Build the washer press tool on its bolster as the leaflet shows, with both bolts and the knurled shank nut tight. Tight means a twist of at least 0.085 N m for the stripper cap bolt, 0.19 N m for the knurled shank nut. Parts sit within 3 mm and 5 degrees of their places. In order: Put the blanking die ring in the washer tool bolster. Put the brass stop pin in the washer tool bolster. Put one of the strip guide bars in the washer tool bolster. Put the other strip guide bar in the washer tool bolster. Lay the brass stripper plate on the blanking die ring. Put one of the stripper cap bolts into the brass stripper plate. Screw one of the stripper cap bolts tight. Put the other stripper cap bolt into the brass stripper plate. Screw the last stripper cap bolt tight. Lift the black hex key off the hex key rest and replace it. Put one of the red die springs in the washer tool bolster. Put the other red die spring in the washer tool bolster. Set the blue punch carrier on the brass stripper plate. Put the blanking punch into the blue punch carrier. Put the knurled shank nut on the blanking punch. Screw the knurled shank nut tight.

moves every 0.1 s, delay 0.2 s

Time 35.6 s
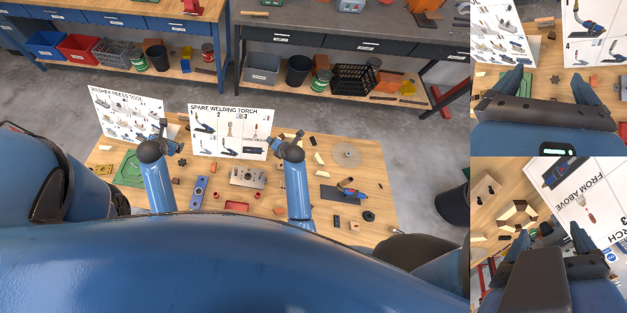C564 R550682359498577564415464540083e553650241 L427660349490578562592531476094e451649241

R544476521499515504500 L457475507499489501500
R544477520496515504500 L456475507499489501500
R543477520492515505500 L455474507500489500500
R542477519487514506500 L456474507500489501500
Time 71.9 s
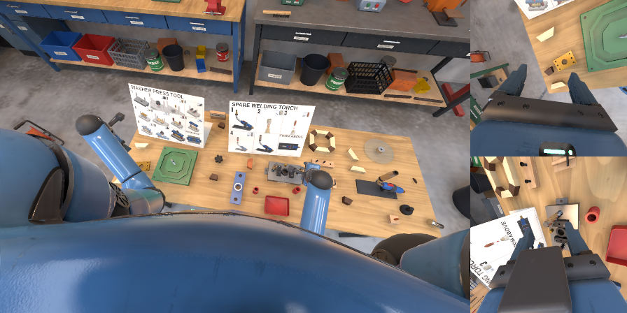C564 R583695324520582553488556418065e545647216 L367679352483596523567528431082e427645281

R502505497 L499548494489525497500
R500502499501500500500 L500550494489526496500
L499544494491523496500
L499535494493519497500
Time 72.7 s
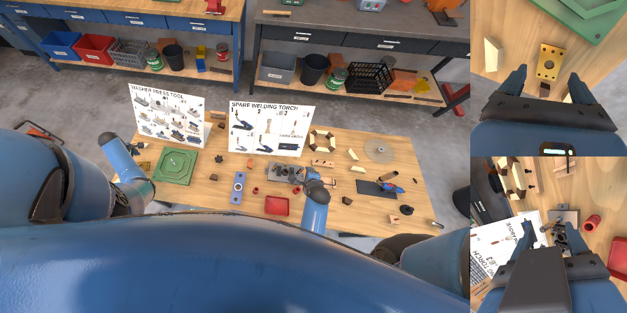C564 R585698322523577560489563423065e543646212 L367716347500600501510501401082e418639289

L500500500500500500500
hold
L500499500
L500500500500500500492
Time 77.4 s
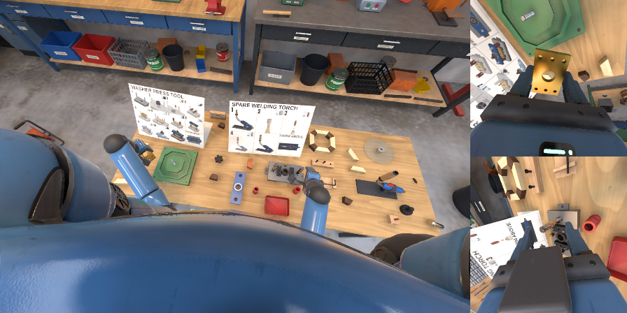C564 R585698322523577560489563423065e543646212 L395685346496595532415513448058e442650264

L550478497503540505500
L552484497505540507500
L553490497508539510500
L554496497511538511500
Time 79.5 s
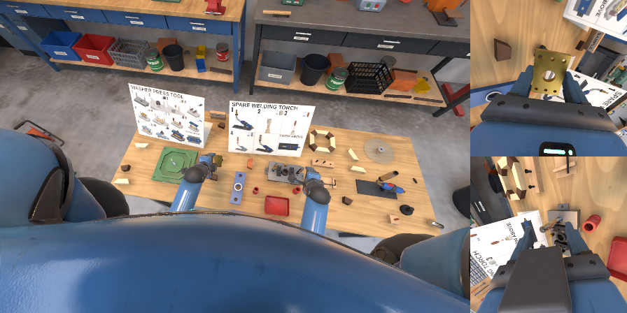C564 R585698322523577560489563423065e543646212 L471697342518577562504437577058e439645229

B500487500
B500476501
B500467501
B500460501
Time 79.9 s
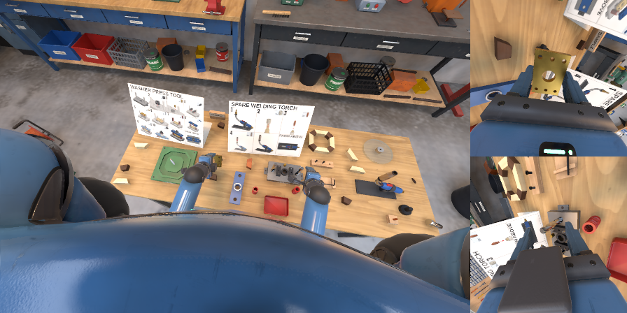C564 R586697322523577560490563423065e547646212 L472698342518577562504437577058e443645228

B500454502
B500450502
B501450502
B501453502
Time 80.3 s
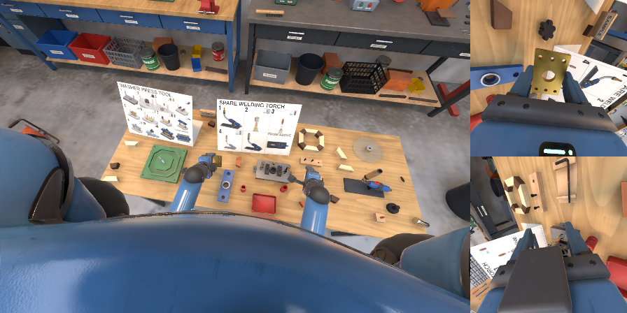C564 R584698322523577560489563423065e545646212 L471697342517577562504437577058e441645228

B500457501
B500462501
B500470501
B500480501
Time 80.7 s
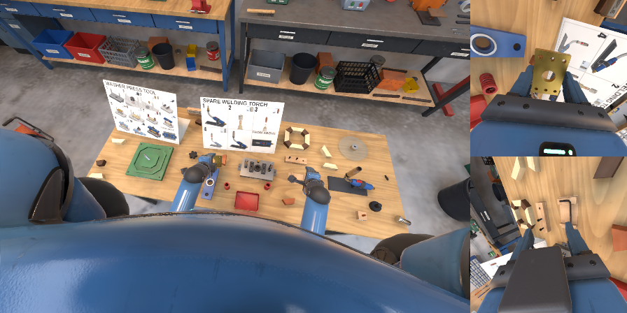C564 R584698322522577560489563423065e544646212 L471697342517577562504437577058e440645228

B500491500
hold
hold
R498499500
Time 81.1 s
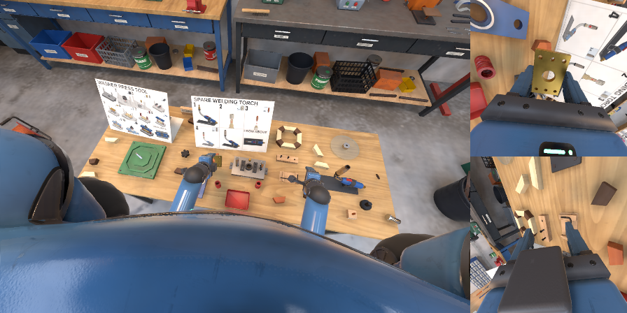C564 R584698322522577560489563423065e541646213 L470697342517577562505437577058e437645229

hold
hold
hold
hold
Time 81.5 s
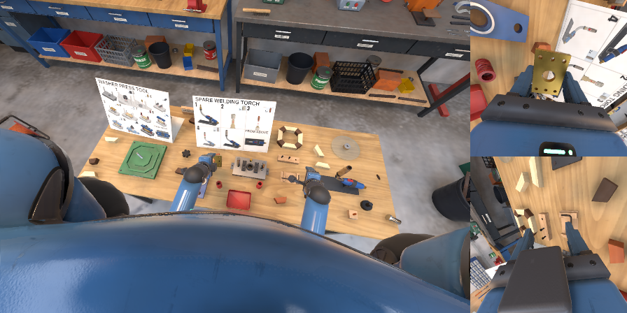C564 R585698322523577560490563423065e544646212 L471698342518577562504437577058e440645229

hold
hold
L505498500498500501500
L514497500495500502500
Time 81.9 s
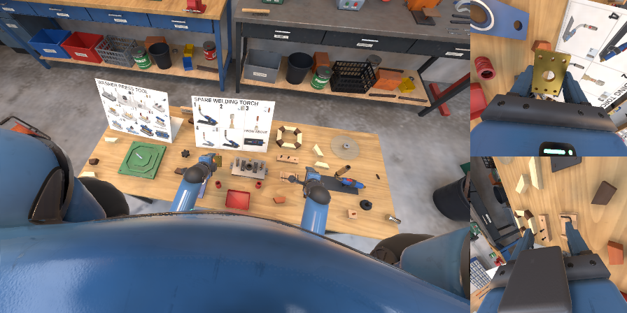C564 R585698322523577560489563423065e543646212 L471698342517577562504437577058e439645229

L524495501491501503500
L531495501488502504500
L540494503484502505500
L547493503481502505500
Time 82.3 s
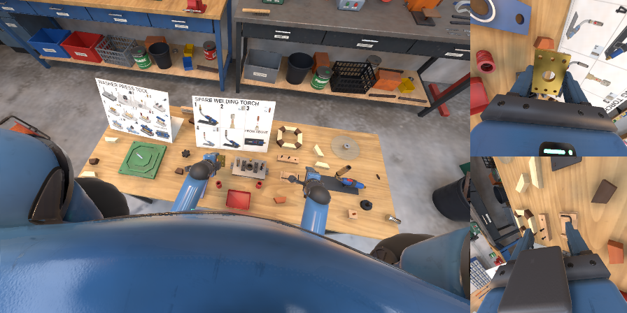C564 R585698322523577560489563423065e543646212 L477697342515582555506443582058e438647235

L547491502481502505500
L545491501482502505500
L546492501482503505500
L545494501482503505500
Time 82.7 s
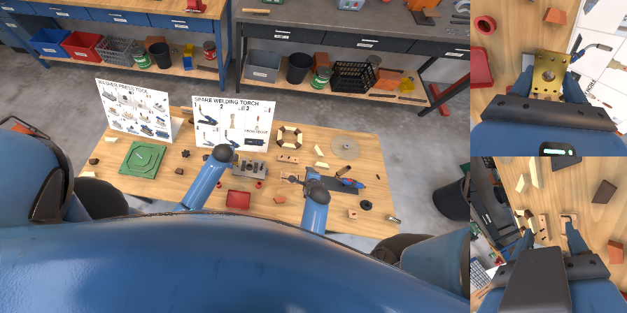C564 R585698322523577560489563423065e543646212 L496694343509594532513467594058e447650257

L537500501485502504500
L526508501489501503500
L514517500494501501500
L504523499498501500500
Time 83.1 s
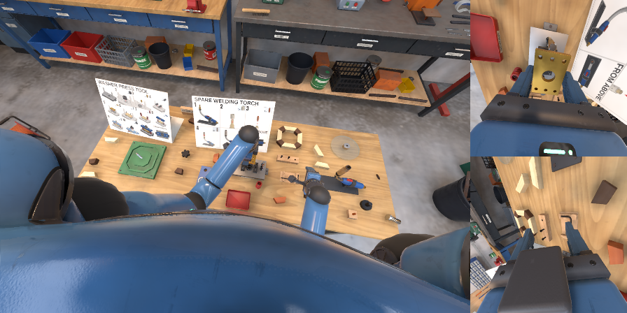C564 R585698322523577560489563423065e542646212 L514693343502600506518494598058e463646278

L500528499
L500529499
L500526500
L500521500
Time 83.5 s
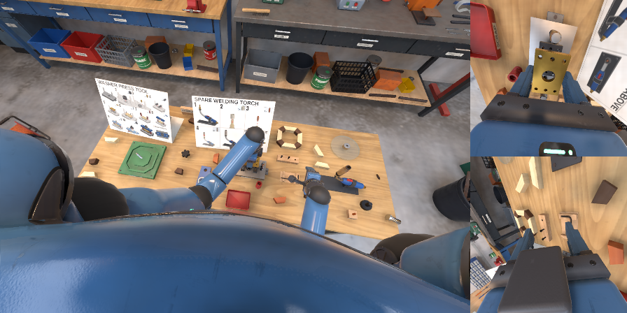C564 R585698322523577560489563423065e543646212 L518705343500600500519500598058e467644282

L500515500
L500509500
hold
L499499499
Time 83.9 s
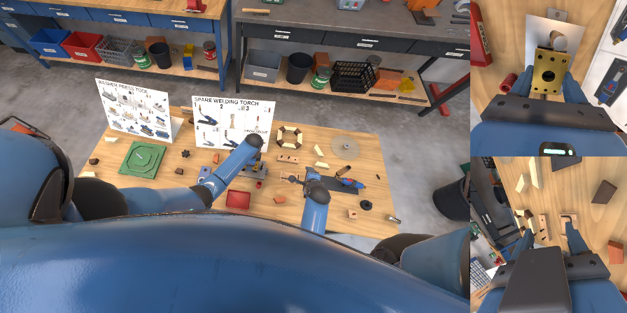C564 R585698322523577560489563423065e543646212 L518714343500600500519500598058e467644282

hold
hold
hold
hold
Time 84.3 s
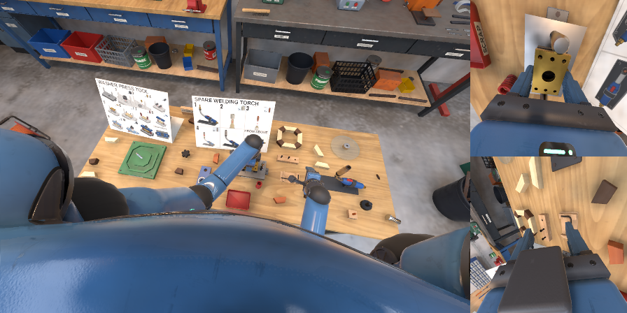C564 R585698322523577560489563423065e543646212 L518715343501600500519499598058e467644282

L500499500
L501499500
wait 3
L500499499499499500500
L501500499
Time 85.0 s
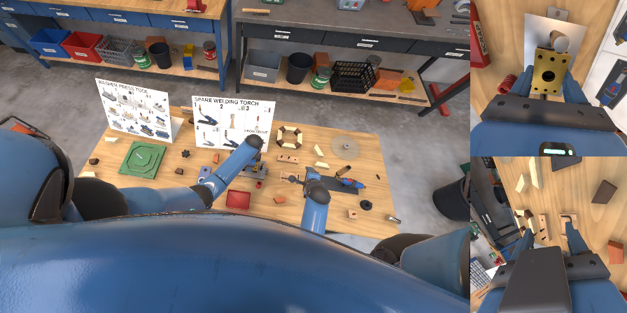C564 R585698322523577560489563423065e543646212 L518715343500600500519499598058e467644282

L501501500
L500502500
L500503500
L500503499
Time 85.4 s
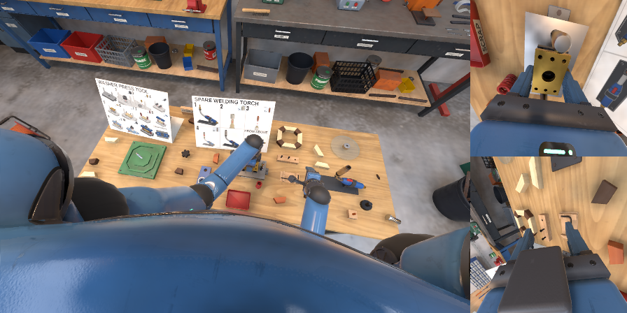C564 R585698322523577560489563423065e543646212 L518716343500600499518500598058e468644283

L500503500
L500504500
L500503500
L500503499
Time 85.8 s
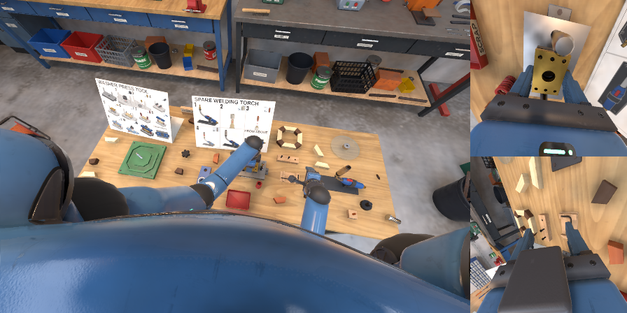C564 R585698322523577560489563423065e543646212 L518718343500600500518500598058e468644283

L500502500
hold
hold
hold
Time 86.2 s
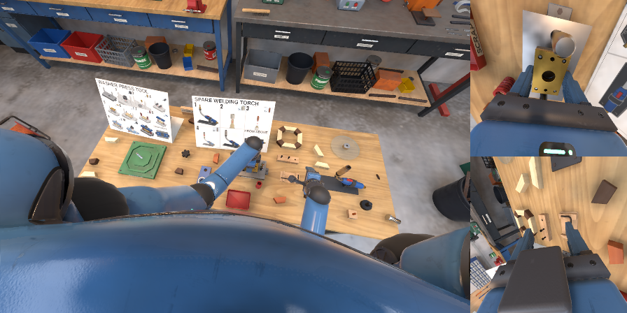C564 R585698322523577560489563423065e543646213 L518720344500600500518500598058e468644284

L500499500
hold
hold
hold
hold
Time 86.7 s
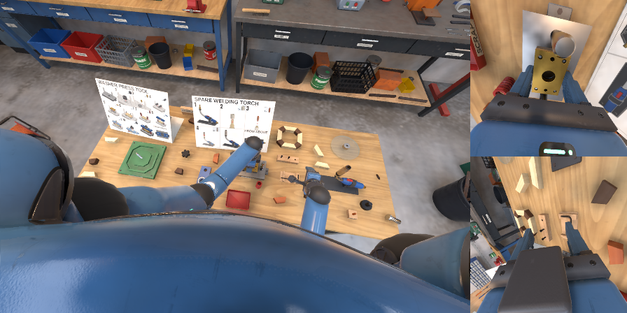C564 R585698322523577560489563423065e543646212 L518719343500600500518500598058e468644283

hold
hold
hold
L500500500500500500515
L500500500500500500507
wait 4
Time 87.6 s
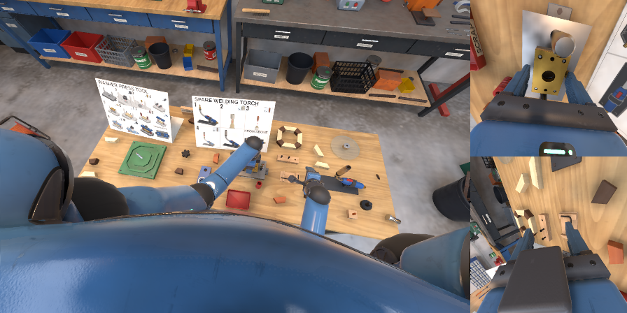C564 R585698322523577560489563423065e543646212 L518720343500600500518500598065e468644284

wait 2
R499500501498497498485 L500496499
R498501503496493495500 L499491499
R497502507493486491500 L497483500502499500500
R495503511490479487500 L492476501503498499500
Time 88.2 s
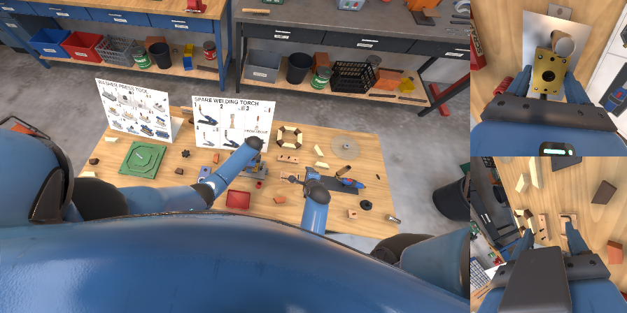C564 R585698322522577560492563422065e543646213 L518719343500600500518500598065e468644283

R494504513487474485500 L483476501506498499500
R492504513486471484500 L473480502509496498500
R492504514485469484500 L462486502513495497500
R492504515485466484500 L453490502517494496500
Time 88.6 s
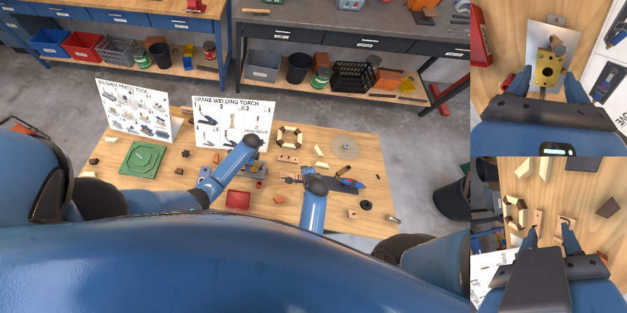C564 R582700327519582553533546417050e547648221 L513709344502600507515493599065e460647275

R492503515486466485500 L451493502518493495500
R492504513487467486500 L453493503518494495500
R492504514487466487500 L454493503517495495500
R492504515486464488500 L454493503517495495500
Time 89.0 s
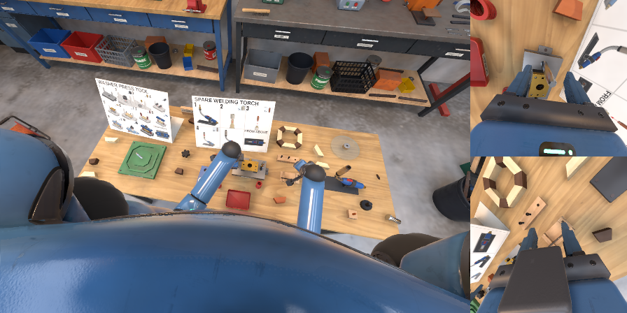C564 R579701333516588544574519435050e551650230 L496705345507596528506471596065e449650261

R493504515487464489500 L452493503517494495500
R493504515488465490500 L449493502516493496500
R492504515489464491500 L449493501512493498500
R492504515488462492500 L451493500508492500500
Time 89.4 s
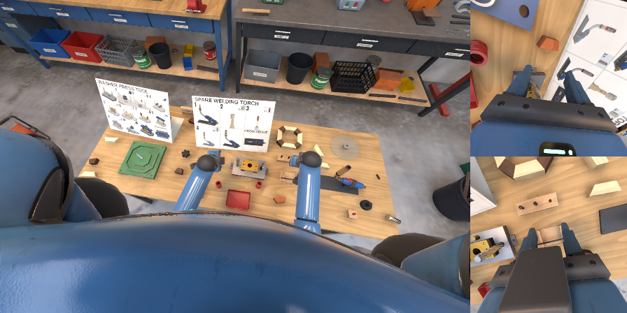C564 R575704340512594532599491489050e554650245 L472701346511583555493446584065e441647236

R492504514489462494500 L455495499504491502500
R493503514490463495500 L460496499502491503500
R493503514490463496500 L472498500500493503500
R492503515490461497500 L484499500500496502500
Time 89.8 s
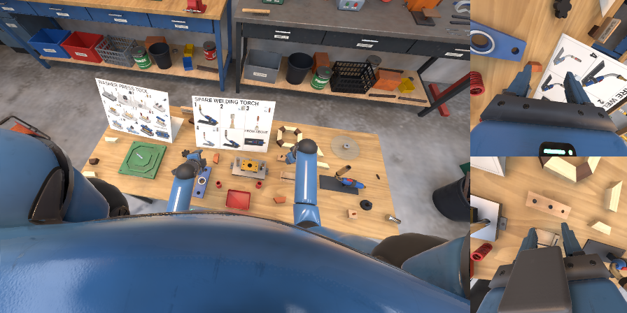C564 R572705346508597522590484540050e556649255 L454698346505577564485438577065e445646230

R492503515491461498500 L492499500500498501500
R492503514492464499500 L497500500
R493503512493467500500
R495502510494471500500
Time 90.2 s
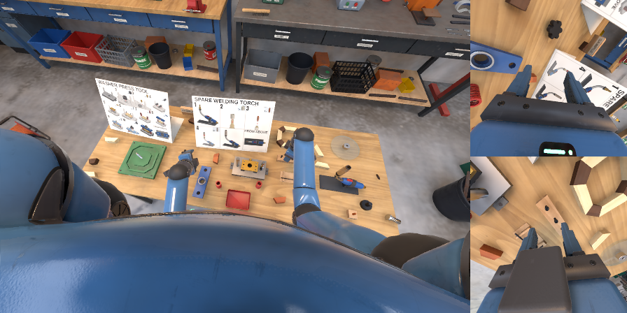C564 R568707354502600508545491589050e557644271 L445698346499577564481437575065e447646229

R496501508496479500500
R497500505497488501500
R499500502499495501500
R500500500500499500500
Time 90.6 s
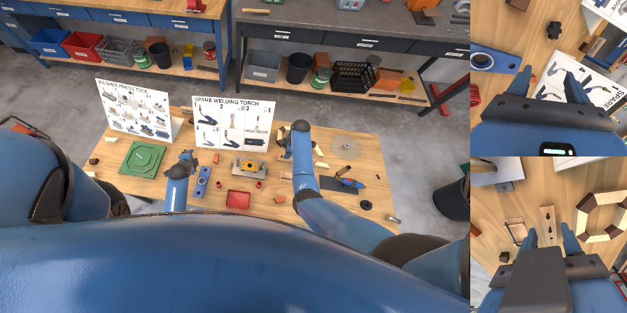C564 R566708358501600501510499599050e557641278 L445698346499577564481437575065e447646229

hold
R500499500
hold
hold
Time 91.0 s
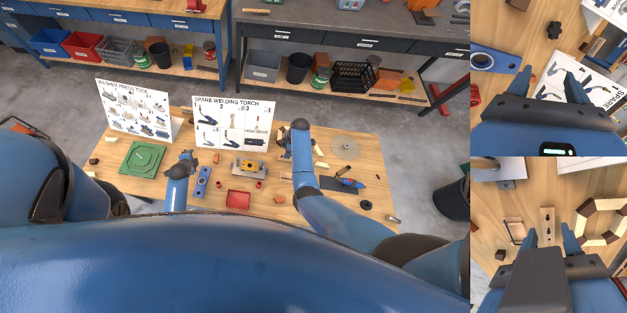C564 R566708358500600500506500600050e557641279 L445698346499577564481437575065e447646229

R500504500500500500476
R500509499
R500514499
R500518499
R500518500
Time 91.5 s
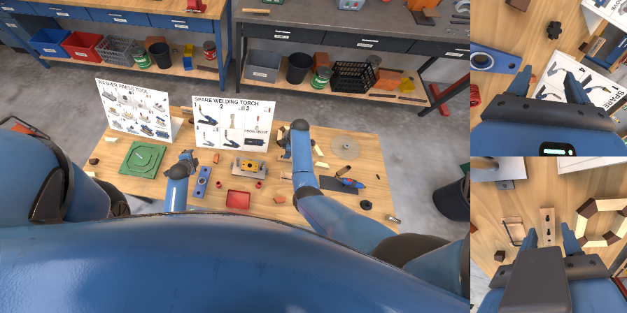C564 R566711358500600500506500600044e558640280 L445698346499577564481437575065e447646229

R500515500
R500510500
R500506500
hold
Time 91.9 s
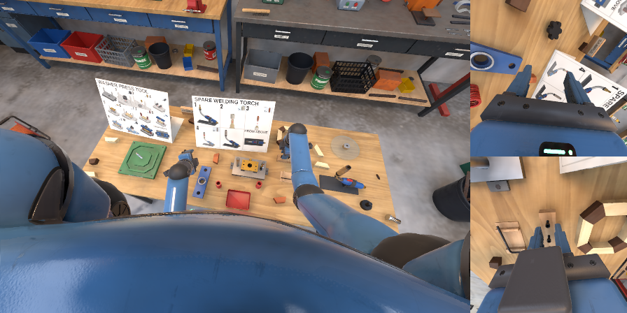C564 R566718358500600500506500600026e558639281 L445698346499577564481437575065e447646229

hold
hold
hold
R500500500500500500474
hold
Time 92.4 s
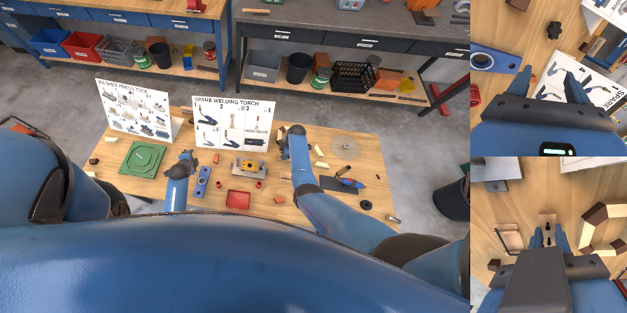C564 R566719358500600500506500600026e558639281 L445698346499577564481437575065e447646229

hold
hold
hold
hold
hold
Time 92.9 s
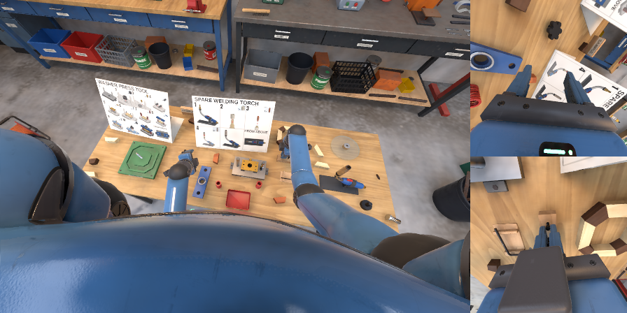C564 R566719358500600500506500600009e558639282 L445698346499577564481437575065e447646229

hold
R500494499
R499486499501499500500
R497478499502497500500
R494472499503494499500
R486466499507486498500
